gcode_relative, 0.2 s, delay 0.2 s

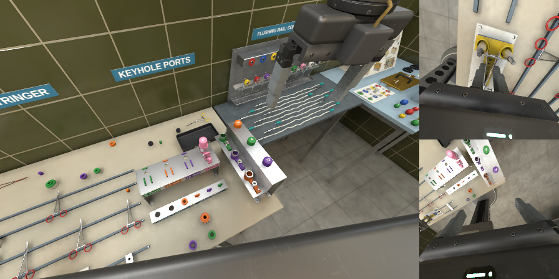R 327 -205 522, 0 0 -100, 0 -100 0, 110. L 98 511 53, 0 0 -100, 95 32 0, 19. Base. Camera 124 -10 697, 61 -9 -79, -14 -99 0

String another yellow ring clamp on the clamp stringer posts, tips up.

T2 G91 G1 X0.0 Y0.0 Z0.0 A0.0 B0.0 C0.0 S31.1
